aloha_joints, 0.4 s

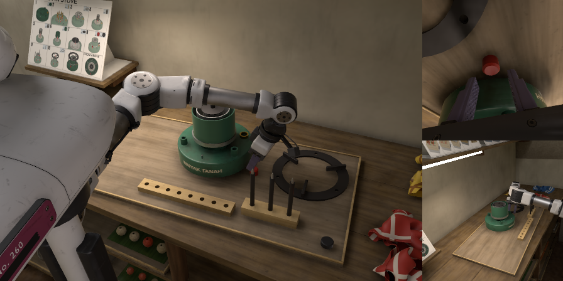R joints 4 102 103 81 84 99 24, 689 -334 58, 10 34 -94, -95 30 1, 42. Torso joints 560. Base. Camera -163 -446 779, 77 22 -60, 23 -97 -5
[0.075, 1.772, 1.791, 1.421, 1.474, 1.719, 0.420, 0.38, 0.560, 0.000, 0.000, 0.000]

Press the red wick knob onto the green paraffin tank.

[0.083, 1.738, 1.818, 1.417, 1.500, 1.688, 0.410, 0.38, 0.560, 0.000, 0.000, 0.000]
